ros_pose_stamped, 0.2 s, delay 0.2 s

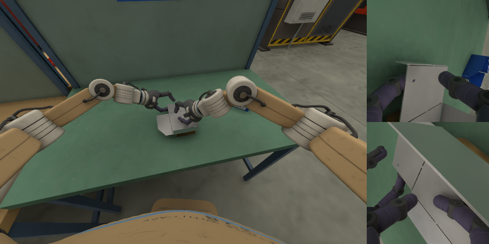R 486 47 63, 44 54 -72, -52 -50 -69, 18, tips 0 -21 146, 0 14 146. L 575 94 55, 48 -65 -59, 36 -47 81, 27, tips 0 21 146, 0 -23 147. Base. Head 3 50. Camera 100 5 477, 64 3 -77, 5 -100 0
right_pose: {position: {x: 0.4856, y: 0.0466, z: 0.0634}, orientation: {x: -0.858, y: 0.351, z: -0.111, w: 0.358}}
right_gripper: {position: 0.0181}
right_thumb: {thumb_x: 0.0000, thumb_y: -0.0206, thumb_z: 0.1457}
right_index: {index_x: 0.0000, index_y: 0.0142, index_z: 0.1459}
left_pose: {position: {x: 0.5750, y: 0.0936, z: 0.0547}, orientation: {x: 0.845, y: 0.283, z: 0.140, w: 0.432}}
left_gripper: {position: 0.0271}
left_thumb: {thumb_x: 0.0000, thumb_y: 0.0209, thumb_z: 0.1457}
left_index: {index_x: 0.0000, index_y: -0.0228, index_z: 0.1473}
base: {forward: 0.0000, left: 0.0000, turn_left: 0.000}
head: {pan: 0.052, tilt: 0.871}

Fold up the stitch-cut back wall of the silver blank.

right_pose: {position: {x: 0.4832, y: 0.0444, z: 0.0484}, orientation: {x: -0.860, y: 0.348, z: -0.110, w: 0.358}}
right_gripper: {position: 0.0667}
right_thumb: {thumb_x: 0.0000, thumb_y: -0.0211, thumb_z: 0.1457}
right_index: {index_x: 0.0000, index_y: 0.0627, index_z: 0.1469}
left_pose: {position: {x: 0.5693, y: 0.0914, z: 0.0827}, orientation: {x: 0.851, y: 0.245, z: 0.126, w: 0.447}}
left_gripper: {position: 0.0187}
left_index: {index_x: 0.0000, index_y: -0.0167, index_z: 0.1453}
base: {forward: 0.0002, left: 0.0001, turn_left: 0.000}
